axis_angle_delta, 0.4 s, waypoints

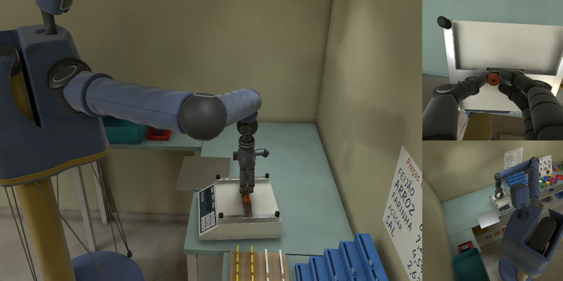R 605 -479 131, 1 0 -100, -42 -91 0, 25, tips 0 -24 177, 15 23 178, -15 23 178. Base. Camera -79 -1553 1048, 39 78 -49, 89 -45 -1

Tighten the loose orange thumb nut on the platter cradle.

position: -0.1 0.0 -0.2; rotation: 0.00 0.00 1.00 45.8; thumb: 0.0 0.0 -0.1; index: 0.0 0.0 0.0; middle: 0.0 0.0 0.0
base: 0.0 0.0 0.0
